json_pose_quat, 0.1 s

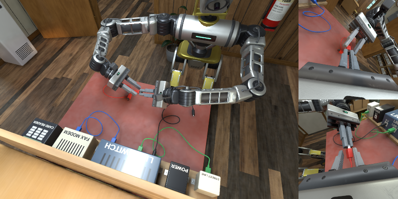R 455 -238 122, 11 87 -48, 99 -12 0, 30. L 462 -204 124, -12 -93 -34, -85 -9 53, 7. Base. Camera 867 -15 702, -53 -21 -82, -32 95 -4
{"right": {"position": [0.455, -0.238, 0.122], "rotation": [0.337, -0.644, -0.571, -0.381], "gripper": 0.030}, "left": {"position": [0.462, -0.204, 0.124], "rotation": [0.522, 0.698, -0.429, 0.237], "gripper": 0.007}, "base": [0.000, 0.000, 0.000]}

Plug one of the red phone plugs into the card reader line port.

{"right": {"position": [0.455, -0.237, 0.120], "rotation": [0.373, -0.619, -0.548, -0.420]}, "left": {"position": [0.461, -0.203, 0.124], "rotation": [0.561, 0.773, -0.270, 0.122], "gripper": 0.000}}
